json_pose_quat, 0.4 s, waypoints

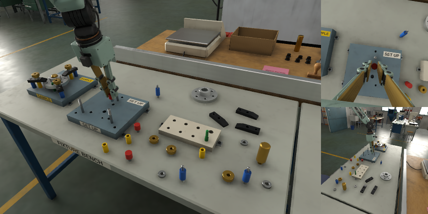R 863 400 94, 19 0 -98, 1 -100 0, 23. Base. Camera 288 -204 579, 69 43 -58, 50 -86 -5
{"arm": {"position": [0.863, 0.400, 0.094], "rotation": [0.001, 0.995, 0.005, 0.095], "gripper": 0.023}, "base": [0.000, 0.000, 0.000]}

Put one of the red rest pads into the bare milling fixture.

{"arm": {"position": [0.862, 0.399, 0.086], "rotation": [0.000, 0.995, 0.005, 0.096], "gripper": 0.012}}
